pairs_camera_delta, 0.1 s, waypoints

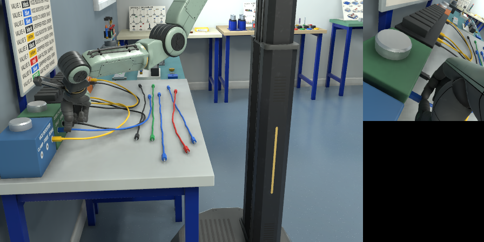R -358 32 1243, -17 95 27, -5 -29 96, 0, tips 22 46 128, 24 67 132, 8 53 86, -14 49 76. Base. Camera 1357, -1 -94 -35

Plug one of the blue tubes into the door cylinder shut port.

position x=-16 y=-4 z=-3 rotation rx=-0.4 ry=-0.1 rz=+0.4 thumb thumb_x=+0 thumb_y=+1 thumb_z=-1 index index_x=+1 index_y=-6 index_z=-3 middle middle_x=+0 middle_y=+0 middle_z=+0 ring ring_x=+0 ring_y=+0 ring_z=+0 | base forward=+0 left=+0 turn_left=+0.0
